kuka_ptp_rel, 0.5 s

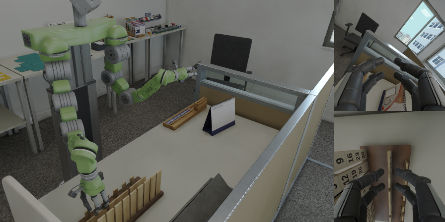R joints 26 41 15 58 57 -140 -151, 614 -445 99, 10 1 -100, -100 0 -10, 20, tips 18 -18 147, 18 18 147, -18 18 147, -18 -18 147. L joints 7 -19 58 96 72 105 -44, 430 479 336, 12 98 -15, 81 -1 58, 20, tips 19 18 147, 18 -18 147, -18 -18 147, -18 18 147. Torso joints 615. Base. Camera 1251 -887 939, -52 71 -48, 79 61 4

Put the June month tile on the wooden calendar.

R: PTP_REL {A1 -0.06, A2 1.70, A3 -1.89, A4 -1.93, A5 -2.19, A6 2.25, A7 -1.85}
R: GRIP(19.9)
L: PTP_REL {A1 0.08, A2 -0.56, A3 -0.10, A4 0.55, A5 0.10, A6 -0.11, A7 0.13}
L: GRIP(19.8)
